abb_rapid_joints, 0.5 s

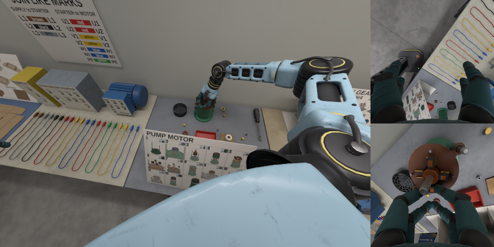R joints 84 64 -106 88 -80 59 -7, 502 -327 139, 9 24 -97, -89 -41 -18, 4, tips 19 -10 130, 19 10 131, -19 4 131, -19 -6 130. L joints 136 83 -123 113 -80 100 29, 399 383 354, 0 0 -100, 100 0 0, 112, tips 19 66 131, 19 -66 131, -19 -66 131, -19 66 131. Torso joints 849. Base. Head -26 57. Camera 116 -30 685, 48 -24 -84, -43 -90 0
T_ROB_R: MoveAbsJ [84.2,64.4,-106.1,88.0,-79.6,58.7,-6.8], vmax, fine, tool0;
T_ROB_R: g_MoveTo 3.8;
T_ROB_R: Set_thumb [18.6,-10.4,130.5];
T_ROB_R: Set_index [18.6,9.6,131.3];
T_ROB_R: Set_middle [-18.6,4.0,130.9];
T_ROB_R: Set_ring [-18.6,-6.2,130.4];
T_ROB_L: MoveAbsJ [136.2,82.6,-123.1,112.7,-80.0,99.8,29.4], vmax, fine, tool0;
T_ROB_L: g_MoveTo 111.7;
T_ROB_L: Set_thumb [18.6,66.1,131.0];
T_ROB_L: Set_index [18.6,-66.1,131.0];
T_ROB_L: Set_middle [-18.6,-66.1,131.0];
T_ROB_L: Set_ring [-18.6,66.1,131.0];
Set_torso [848.6];
Set_base [0.0,0.0,0.0];
Set_head [-25.8,57.3];

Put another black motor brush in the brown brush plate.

T_ROB_R: MoveAbsJ [84.9,58.6,-106.6,82.0,-78.6,65.8,-5.3], vmax, fine, tool0;
T_ROB_R: g_MoveTo 0.0;
T_ROB_R: Set_thumb [18.6,5.2,122.9];
T_ROB_R: Set_index [18.6,-15.1,117.2];
T_ROB_R: Set_middle [-18.6,-18.4,116.9];
T_ROB_R: Set_ring [-18.6,14.7,117.7];
Set_head [-25.6,57.3];
